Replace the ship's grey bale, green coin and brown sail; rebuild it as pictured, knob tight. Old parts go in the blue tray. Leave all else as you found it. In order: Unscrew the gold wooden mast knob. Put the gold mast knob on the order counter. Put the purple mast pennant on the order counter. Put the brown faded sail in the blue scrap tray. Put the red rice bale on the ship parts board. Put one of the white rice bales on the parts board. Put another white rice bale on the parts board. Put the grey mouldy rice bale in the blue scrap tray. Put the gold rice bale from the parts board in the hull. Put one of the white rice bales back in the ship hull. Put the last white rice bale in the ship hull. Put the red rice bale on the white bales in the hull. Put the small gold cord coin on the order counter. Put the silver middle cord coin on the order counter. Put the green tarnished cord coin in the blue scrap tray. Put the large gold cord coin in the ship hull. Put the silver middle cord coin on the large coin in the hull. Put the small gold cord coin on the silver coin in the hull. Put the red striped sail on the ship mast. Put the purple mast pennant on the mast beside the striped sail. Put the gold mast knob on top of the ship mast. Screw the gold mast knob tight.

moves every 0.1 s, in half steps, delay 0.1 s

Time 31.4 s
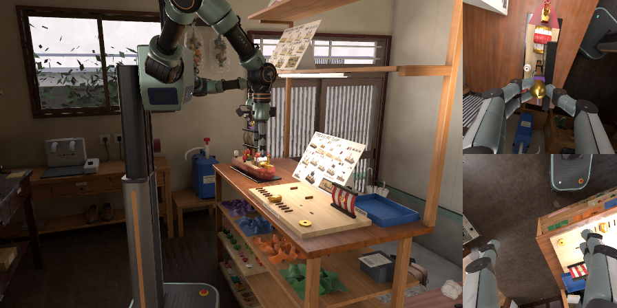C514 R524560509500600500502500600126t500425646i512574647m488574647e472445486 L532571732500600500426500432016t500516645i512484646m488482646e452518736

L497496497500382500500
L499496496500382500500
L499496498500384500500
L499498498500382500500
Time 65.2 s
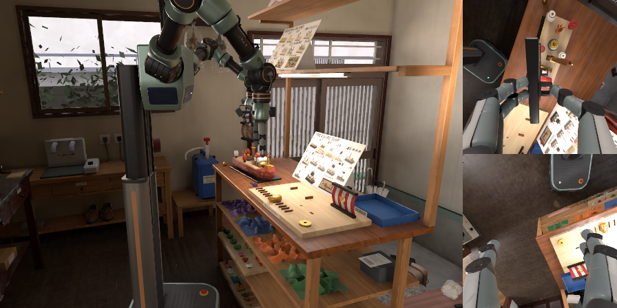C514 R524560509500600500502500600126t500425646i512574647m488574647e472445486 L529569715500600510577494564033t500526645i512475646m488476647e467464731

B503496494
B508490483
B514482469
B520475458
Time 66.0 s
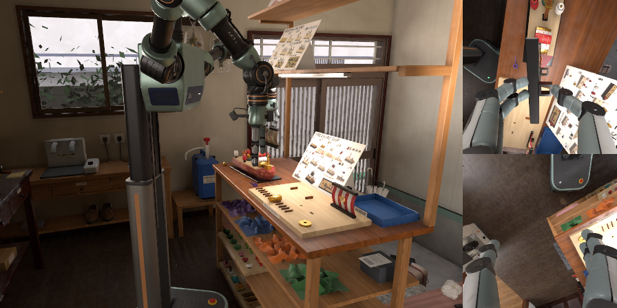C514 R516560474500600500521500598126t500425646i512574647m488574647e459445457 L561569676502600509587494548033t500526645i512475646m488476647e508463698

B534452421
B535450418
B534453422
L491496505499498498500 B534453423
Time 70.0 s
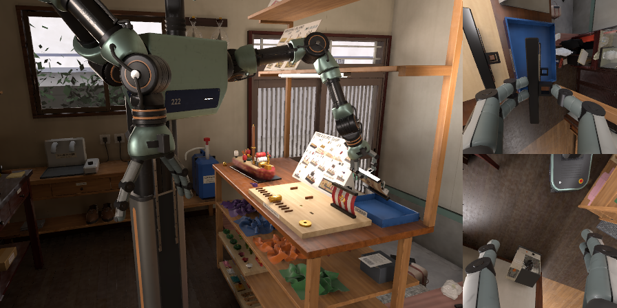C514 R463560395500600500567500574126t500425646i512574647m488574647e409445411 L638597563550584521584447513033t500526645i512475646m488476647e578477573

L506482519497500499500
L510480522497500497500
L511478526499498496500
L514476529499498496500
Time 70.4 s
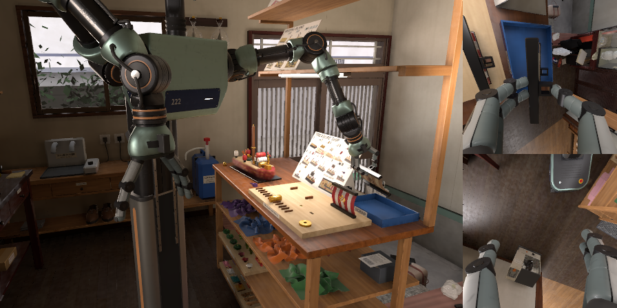C514 R463560395500600500567500574126t500425646i512574647m488574647e408445411 L640594567551584519583446514033t500526645i512475646m488476647e576476580

L515474533498498494500
L512476536496498495500
L510476537496498495500
L509476539496498493500
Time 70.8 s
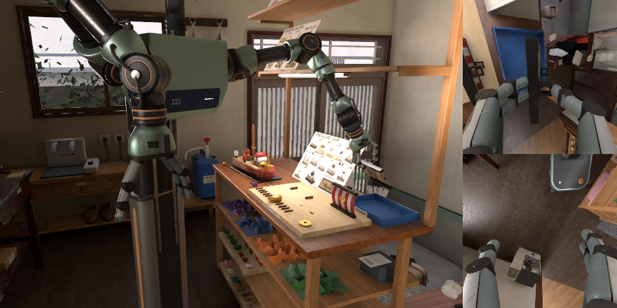C514 R463560395500600500567500574126t500425646i512574647m488574647e409445411 L644589573553583518581444516033t500526645i512475646m488476647e573477592

L507478540496498493500t500484495i500512496
L506482536497498492500
L505484534497498492500
L501488529496498493500
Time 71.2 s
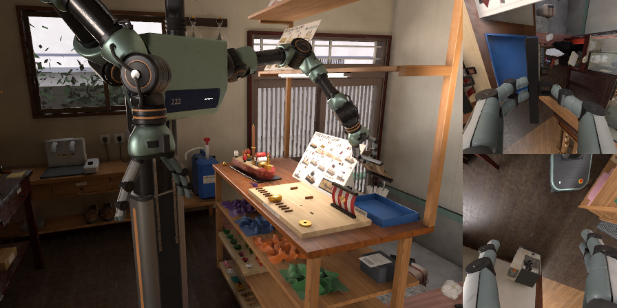C514 R463560395500600500567500574126t500425646i512574647m488574647e409445411 L646586581557580517578441519033t500526645i512475646m488476647e566482606

L498492524496498493500
L496496518496498495500
L493498511498498494500e469556538
L492502503498500494500e480538522
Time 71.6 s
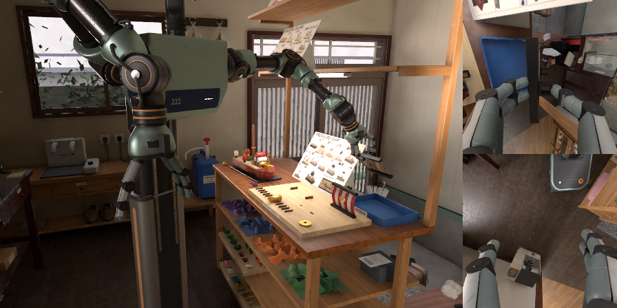C514 R463560395500600500567500574126t500425646i512574647m488574647e409445411 L646585586559579515576439522033t500526645i512475646m488476647e559494617

L492504496497500497500e489522510
L497502499499500496500e509484490
L496500499499498496500e513476487
L492500496497500497500e494512506
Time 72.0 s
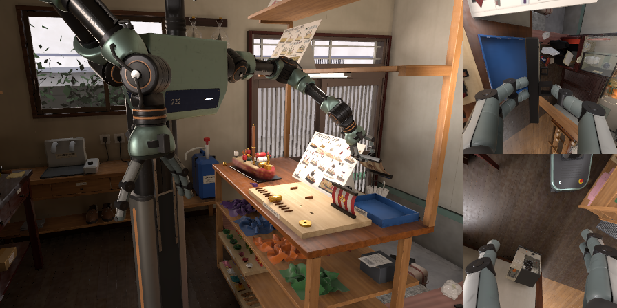C514 R463560395500600500567500574126t500425646i512574647m488574647e409445411 L646586585562577515574437523033t500526645i512475646m488476647e559494617

L493500498497500497500e474550523
L493502504499498496500e486528513
L492500503499500496500e513476489
L492502496497500497500e521462480
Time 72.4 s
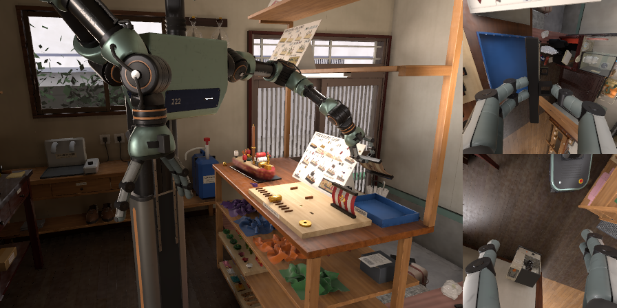C514 R463560395500600500567500574126t500425646i512574647m488574647e409445411 L645587585563576514572435525033t500526645i512475646m488476647e557497618

L494500496496500495500e500500500
L494500496e479546520
L494500494499498496500e468568524
L492504490499498496500e468572517
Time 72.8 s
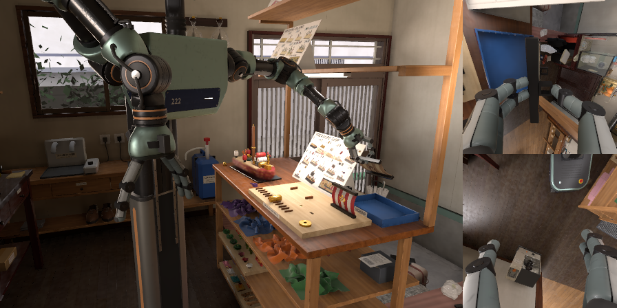C514 R463560394500600500567500574126t500425646i512574647m488574647e409445411 L645588584565575513571434526033t500526645i512475646m488476647e555502620

L492506484498500494500e470574510
L492506475496500495500
L492508471496500495500
L494506470498502494500
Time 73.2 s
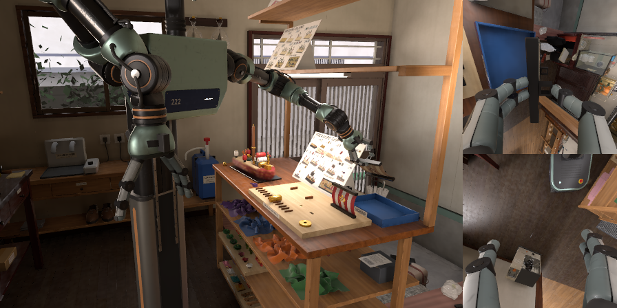C514 R463560395500600500567500574126t500425646i512574647m488574647e409445411 L644590580567573512569433528033t500526645i512475646m488476647e549517621

L494504470498502494500
L492502471496500495500
L493502473496500495500
L496502476
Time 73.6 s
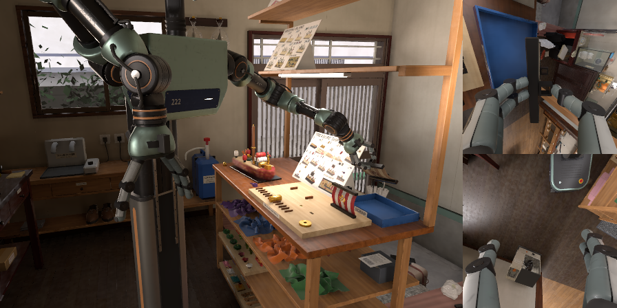C514 R463560395500600500567500574126t500425646i512574647m488574647e409445411 L643591573569571510567431529033t500526645i512475646m488476647e546526619

L497500478499500496500
L496500482
L496498487
L497498492499502498500
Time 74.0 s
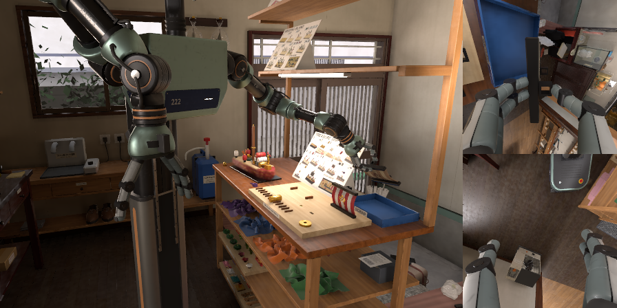C514 R463560395500600500567500574126t500425646i512574647m488574647e409445411 L643592569571570509565430529033t500526645i512475646m488476647e544532616

L497498497
hold
hold
hold
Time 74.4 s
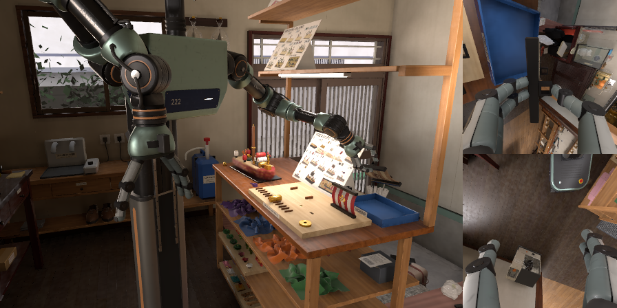C514 R463560395500600500567500574126t500425646i512574647m488574647e409445411 L643592568571570509565430529033t500526645i512475646m488476647e544533616

L510512505504498501500
L525530506508496499500
L540550506510494499500
L549562507512494498500
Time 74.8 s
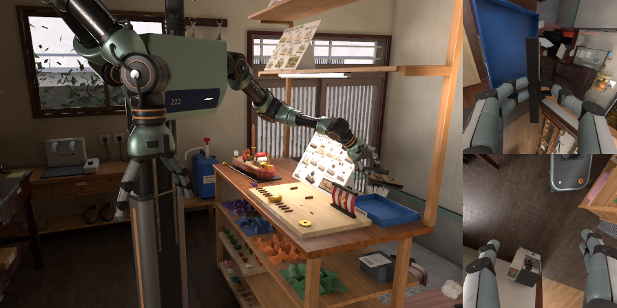C514 R463560395500600500567500574126t500425646i512574647m488574647e409445411 L648598569571569514564428527033t500526645i512475646m488476647e543543608

L554574509513494496500
L552576510515496493500
L544578511514496491500
L531574511511496490500
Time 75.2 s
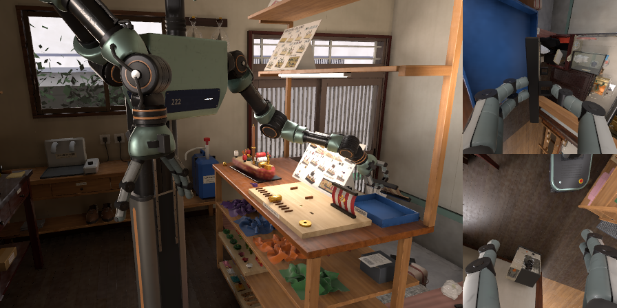C514 R463560395500600500567500574126t500425646i512574647m488574647e409445411 L659614571573565523561424522033t500526645i512475646m488476647e545554587

L515568508508498493500
L503556503503500497500
L499542503
L498526501
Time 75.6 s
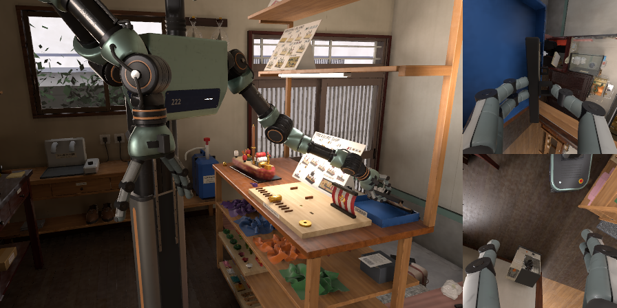C514 R463560395500600500567500574126t500425646i512574647m488574647e408445411 L661627572574562525559422520033t500526645i512475646m488476647e548555576

L498512501
hold
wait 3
Lt500488497i500509498m500511497
Lt500496499i500503499m500504499
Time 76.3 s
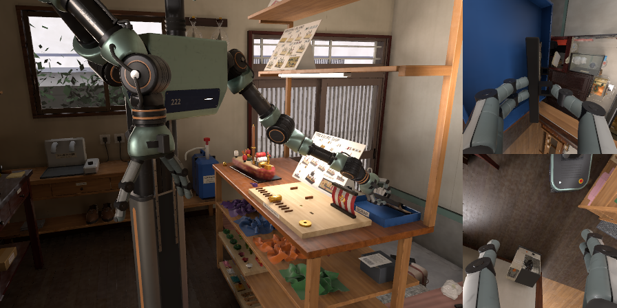C514 R463560395500600500567500574126t500425646i512574647m488574647e409445411 L661629572575562525559421520035t500527645i512474646m488475647e549555574

Lt500501500i500499500m500499500
Lt500502500i500498500m500498500
Lt500503500i500497500m500497500
Lt500504500i500496500m500496500
Lt500512500i500488500m500487500
Lt500512500i500487500m500486499
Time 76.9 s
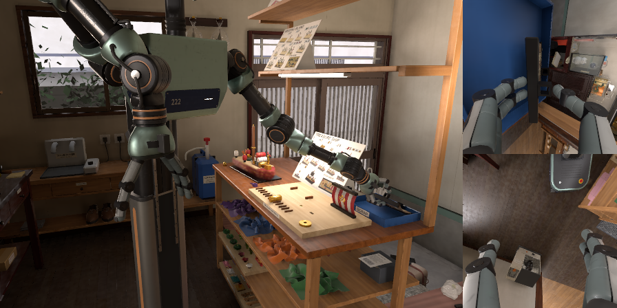C514 R463560395500600500567500574126t500425646i512574647m488574647e409445411 L661629572574562525559421520046t500532645i512469646m488470647e549555574

Lt500510500
hold
Lm500498500
hold
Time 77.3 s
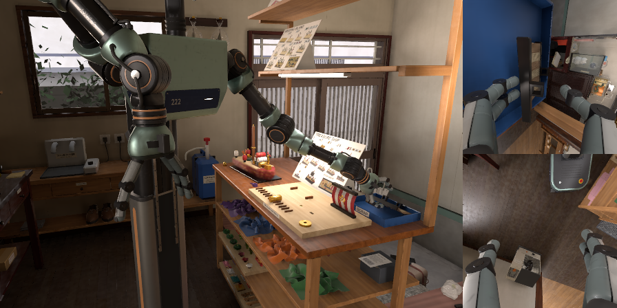C514 R463560395500600500567500574126t500425646i512574647m488574647e409445411 L661629572574562525559421520066t500542645i512459646m488459646e549555574

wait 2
L496494501
L484484497
L470472493
L463458491
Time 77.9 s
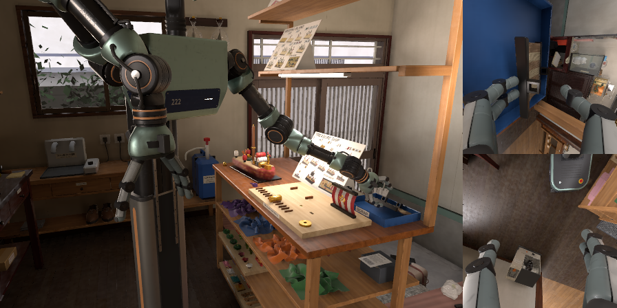C514 R463560395500600500567500574126t500425646i512574647m488574647e409445411 L659626571574562525559422520066t500542645i512459646m488459646e546557578

L465444491497500499500
L472442493490494501500
L480448498480486504500
L486454503467472507500
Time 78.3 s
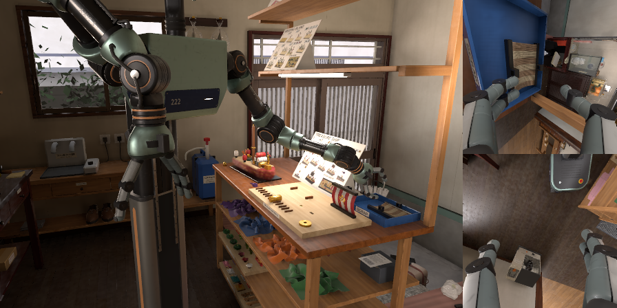C514 R463560395500600500567500574126t500425646i512574647m488574647e409445411 L653615570572565524558424528066t500542645i512459646m488459646e541556589

L486460509453460510500
L484460514446454510500
L479462520447450512500
L474464522449446513500
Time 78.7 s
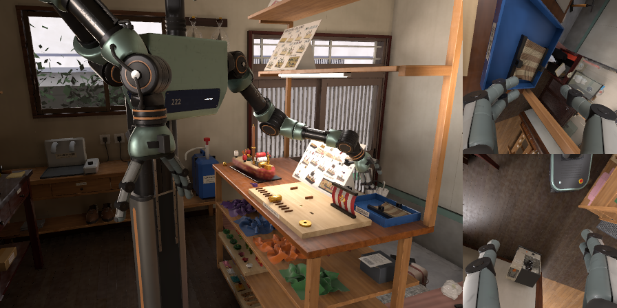C514 R463560395500600500567500574126t500425646i512574647m488574647e409445411 L649607572560577520547446570066t500542645i512459646m488459646e545548599

L474466522452444514500
L474470522455444517500
L474470522458442518500
L474472522461440517500
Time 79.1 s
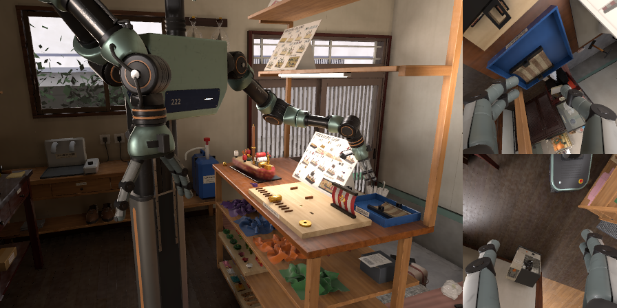C514 R463560395500600500567500574126t500425646i512574647m488574647e409445411 L643601576544589514516477596066t500542645i512459646m488459646e549538607

L477474518468444517500
L482476515475454515500
L487480511483464512500
L492488507492480507500
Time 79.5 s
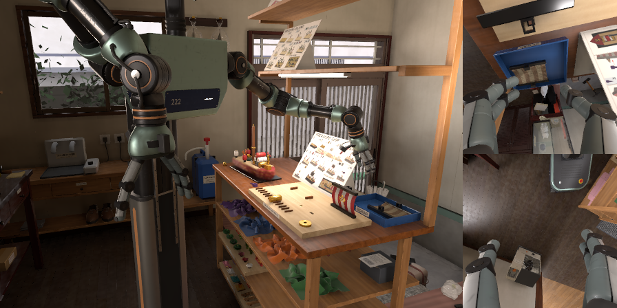C514 R463560395500600500567500574126t500425646i512574647m488574647e409445411 L639597579530595509484495599066t500542645i512459646m488459646e552531610

hold
hold
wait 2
B500500501
B496502507
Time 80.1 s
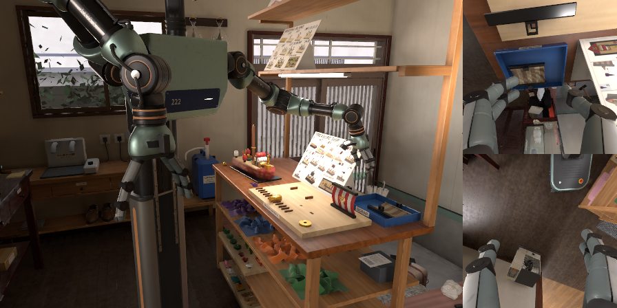C514 R463560395500600500567500574126t500425646i512574647m488574647e409445411 L639597579528595509481496598066t500542645i512459646m488459646e552531610

B488505520
B478508535
L495498510497500499500 B470511549
B463513560
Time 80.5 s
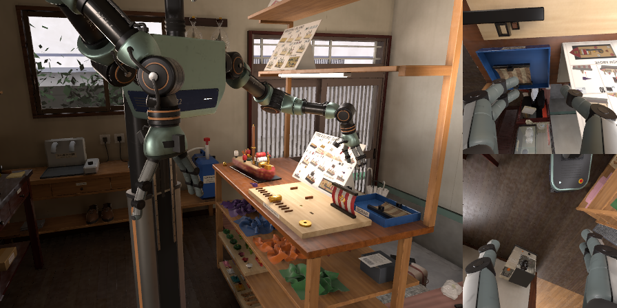C514 R472560403500600501560499580126t500425646i512574647m488574647e415445415 L630597603528595512472496596066t500542645i512459646m488459646e540530627

B458515569
B455516574
B455516575
B456515573
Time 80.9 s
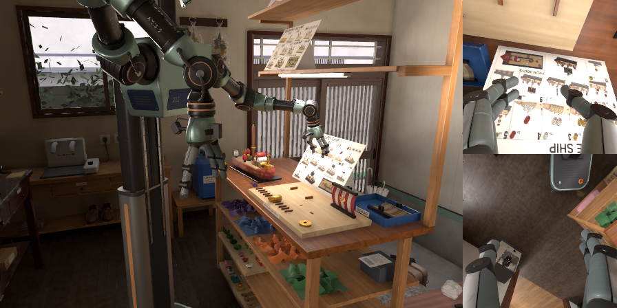C514 R488559430500600500542500591126t500425646i512574647m488574647e431445428 L601598658525596517453497588066t500542645i512459646m488459646e508530661

B458514571
B463512562
B468511553
B477508539
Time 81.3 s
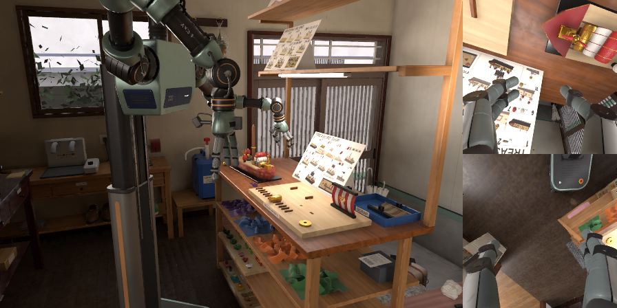C514 R496559453500600500524500597126t500425646i512574647m488574647e441445441 L565597698522595521437497578066t500542645i512459646m488459646e474530685

B486506524
B495502510
hold
hold
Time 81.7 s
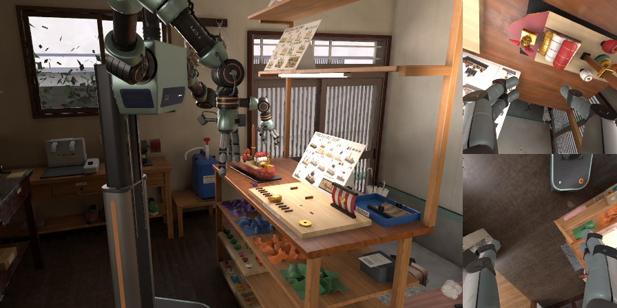C514 R498560459500600500520500598126t500425646i512574647m488574647e444445444 L557597707521595522434497575066t500542645i512459646m488459646e466531689

hold
hold
hold
hold
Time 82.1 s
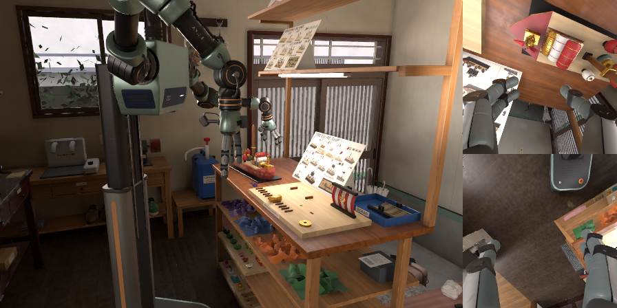C514 R498560458500600500520500598126t500425646i512574647m488574647e443445444 L557597706520595522434497575066t500542645i512459646m488459646e466530689

hold
hold
hold
L497498499500498500500
